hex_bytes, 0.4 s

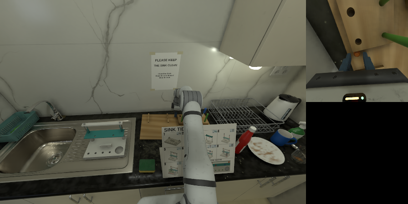R 201 718 762, 0 100 0, -17 0 -99, 33. Base. Camera 1634, 0 61 80, 100 0 0

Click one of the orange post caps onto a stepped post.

802800873800800800B31800800800
